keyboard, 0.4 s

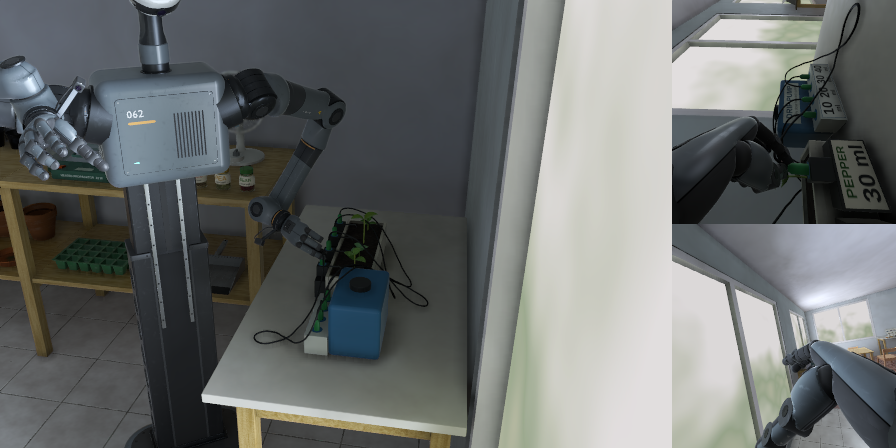R -408 362 991, 76 47 -45, -25 -44 -87, 96, tips 17 -13 122, 29 106 123, 6 107 125, -18 107 121. L -33 871 1637, 82 57 -1, -21 32 92, 0, tips 12 -49 120, 24 -55 124, 6 -44 68, -13 -40 60. Base. Camera 997, 0 43 90, 100 -1 0

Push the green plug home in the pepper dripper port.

L> d1 r2 thumb -1 3 2 index 0 -3 2 middle 0 -1 -3 ring 0 -1 -1
